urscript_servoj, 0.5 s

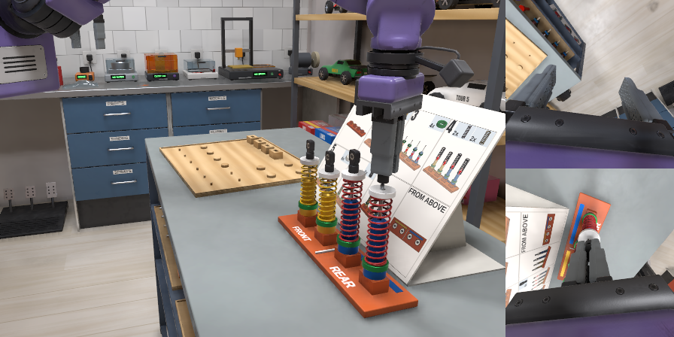R joints 153 59 -78 55 40 -76 -149, 132 -825 1030, 0 0 -100, -98 21 0, 8. L joints 155 13 23 102 -4 -72 49, 490 165 1153, 0 0 -100, 0 100 0, 94. Torso joints 837. Base. Camera -474 -966 1220, 82 48 -31, 50 -86 0
servoj([2.6699, 1.0355, -1.3577, 0.9637, 0.6907, -1.3184, -2.5930]) # right
rq_move(233) # right
servoj([2.7054, 0.2321, 0.4014, 1.7768, -0.0709, -1.2571, 0.8470]) # left
rq_move(0) # left
set_torso([0.837])
set_base([0.000, 0.000, 0.0000])

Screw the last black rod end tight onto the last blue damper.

servoj([2.6566, 1.0560, -1.3391, 0.9528, 0.6814, -1.3023, -2.5948]) # right
rq_move(255) # right
servoj([2.7049, 0.2305, 0.4025, 1.7758, -0.0701, -1.2576, 0.8482]) # left
